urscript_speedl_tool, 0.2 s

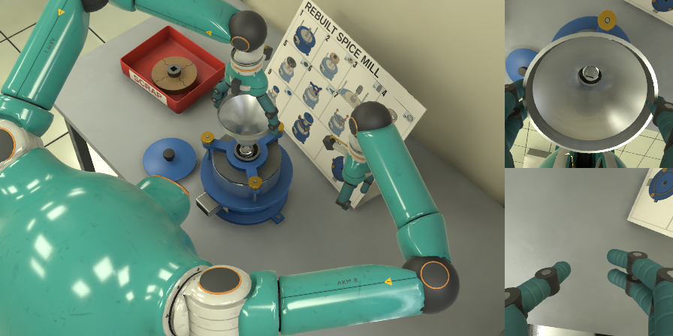R 215 1180 757, 0 100 0, 56 0 83, 37, tips 0 -27 145, 12 26 146, -12 27 147. L -1 1104 903, 0 100 2, 82 1 -58, 116, tips 0 68 146, 12 -65 147, -12 -65 147. Base. Camera 1382, 1 82 57, 100 -1 0

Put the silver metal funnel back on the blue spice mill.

speedl(in_tool([0.000, 0.000, 0.000, 0.00, 0.00, 0.00]), a=5) # right
rq_move(181) # right
set_thumb([0.000, 0.000, 0.000]) # right
set_index([0.000, 0.000, 0.000]) # right
set_middle([0.000, 0.000, 0.000]) # right
speedl(in_tool([-0.013, 0.014, 0.080, -0.02, -0.02, 0.05]), a=5) # left
rq_move(50) # left
set_thumb([0.000, 0.000, 0.000]) # left
set_index([0.000, 0.000, 0.000]) # left
set_middle([0.000, 0.000, 0.000]) # left
set_base([0.000, 0.000, 0.00])
